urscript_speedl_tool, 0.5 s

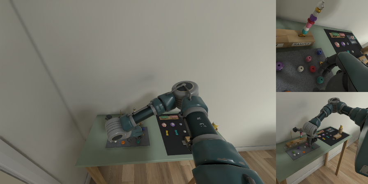R -26 522 322, 1 100 0, 73 -1 68, 32, tips 15 22 124, 23 70 126, 7 70 125, -10 41 65, -22 39 59. Base. Camera 575, 0 53 85, 100 0 0

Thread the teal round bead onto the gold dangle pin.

speedl(in_tool([-0.017, 0.016, 0.015, 0.00, 0.00, 0.00]), a=5)
rq_move(194)
set_thumb([0.000, 0.003, 0.000])
set_index([0.000, 0.001, -0.001])
set_middle([-0.001, 0.001, 0.001])
set_ring([0.000, 0.000, 0.002])
set_little([-0.001, 0.000, 0.002])
set_base([0.000, 0.000, 0.000])
